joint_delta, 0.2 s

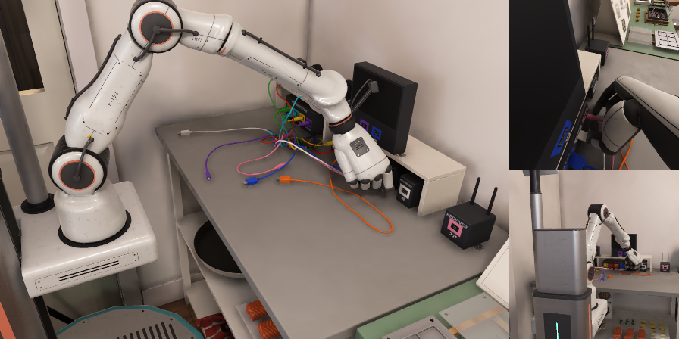R joints 13 28 93 -36 41 98, 758 -184 890, 47 29 -84, 0 -95 -32, 4, tips 21 48 154, 25 84 157, 9 64 89, -14 62 79, -32 60 72. Torso joints 436. Base. Camera 55 -946 1504, 36 78 -51, 91 -42 -1

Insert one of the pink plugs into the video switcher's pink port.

R500500500500500500499t502501500i500500500m500498507r500497506l501498505 B500500500
